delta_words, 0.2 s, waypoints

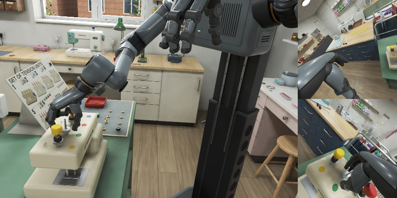R -242 386 625, -3 100 -1, -96 -3 -28, 36, tips 17 21 124, 26 73 125, 6 73 125, -13 40 66. L 83 56 393, 0 100 0, 78 0 62, 96, tips 17 13 122, 29 -106 123, 6 -107 125, -18 -107 121. Camera 597, 2 40 92, 100 -6 0

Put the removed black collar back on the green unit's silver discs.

R up 23 tipaway 0 close 1t500499500i500499500m500500500r500500500 L right 0 tipaway 0
